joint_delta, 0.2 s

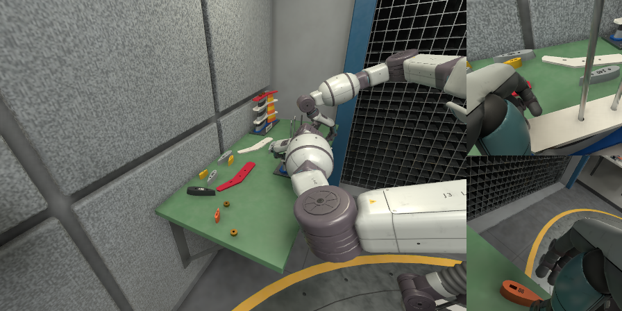R joints 121 85 -116 97 89 -107 -166, 438 -682 874, 0 -12 -99, -100 -1 0, 33, tips 21 31 153, 33 85 154, 9 84 154. L joints 94 1 -90 92 34 -60 94, 627 -399 883, -11 -43 -89, -97 25 0, 35, tips 24 -20 140, 24 -96 141, 8 -55 92. Torso joints 456. Base. Camera 587 525 1422, 28 -83 -49, -96 -28 -8

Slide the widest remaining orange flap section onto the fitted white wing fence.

R498502499503492501496499t500500499i500500500m500500500 L500500500500500500500501t500500500i500500500m500500500 B500500500
